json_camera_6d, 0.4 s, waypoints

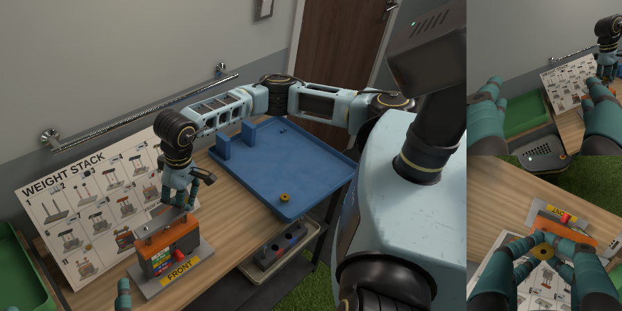R -124 112 852, -3 75 66, -41 59 -69, 0, tips 20 -6 129, 19 7 130, -19 10 130, -19 -12 130. L -208 200 452, -51 -52 68, 82 -5 58, 112, tips 19 66 131, 19 -66 131, -19 -66 131, -19 66 131. Base. Camera 871, 3 -75 -66
{"right": {"position": [-0.124, 0.112, 0.852], "rotation": [0.910, 0.298, -0.288, -0.413, 0.594, -0.690], "gripper": 0.000, "thumb": [0.020, -0.006, 0.129], "index": [0.019, 0.007, 0.130], "middle": [-0.019, 0.010, 0.130], "ring": [-0.019, -0.012, 0.130]}, "left": {"position": [-0.208, 0.200, 0.452], "rotation": [0.265, -0.851, -0.454, 0.816, -0.054, 0.576], "gripper": 0.112, "thumb": [0.019, 0.066, 0.131], "index": [0.019, -0.066, 0.131], "middle": [-0.019, -0.066, 0.131], "ring": [-0.019, 0.066, 0.131]}, "base": [0.000, 0.000, 0.000]}

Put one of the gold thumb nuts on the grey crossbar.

{"right": {"position": [-0.124, 0.112, 0.853], "rotation": [0.911, 0.295, -0.289, -0.412, 0.595, -0.690], "gripper": 0.028, "thumb": [0.019, -0.021, 0.131], "index": [0.019, 0.022, 0.131], "middle": [-0.019, 0.021, 0.131], "ring": [-0.019, -0.021, 0.131]}, "left": {"position": [-0.208, 0.200, 0.453], "rotation": [0.266, -0.851, -0.453, 0.815, -0.052, 0.577], "gripper": 0.112, "thumb": [0.019, 0.066, 0.131], "index": [0.019, -0.066, 0.131], "middle": [-0.019, -0.066, 0.131], "ring": [-0.019, 0.066, 0.131]}, "base": [0.000, 0.000, 0.000]}
